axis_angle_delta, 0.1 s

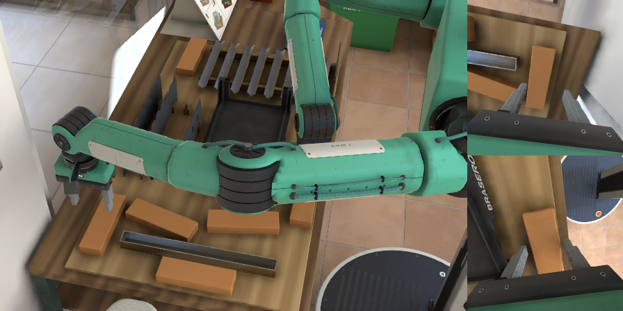R 358 134 39, 0 -1 -100, -100 -8 0, 67. L 780 369 100, 0 0 -100, 100 7 0, 66. Base. Camera 252 1129 1121, 19 -68 -71, -96 -29 2

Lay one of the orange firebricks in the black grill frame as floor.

right position: 0.0 0.0 0.1; rotation: -0.73 0.69 -0.03 0.1; gripper: 3.1
base: 0.0 0.0 0.0
